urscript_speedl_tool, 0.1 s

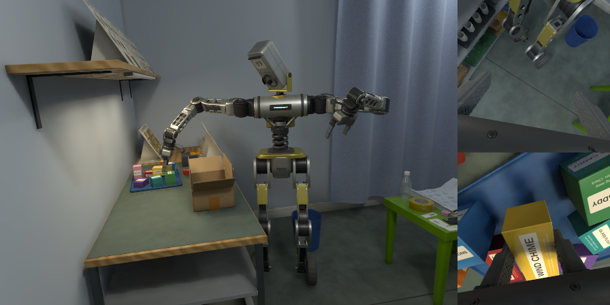R -401 478 1690, -28 96 -1, 2 0 -100, 49. L 496 281 1425, -25 87 44, 87 0 50, 110. Base. Camera 556, -1 23 97, 100 6 0

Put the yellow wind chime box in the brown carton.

speedl(in_tool([-0.036, 0.027, -0.214, 0.00, 0.00, 0.00]), a=5) # right
rq_move(152) # right
speedl(in_tool([0.000, 0.000, 0.000, 0.00, 0.00, 0.00]), a=5) # left
rq_move(0) # left
set_base([0.000, 0.000, 0.00])
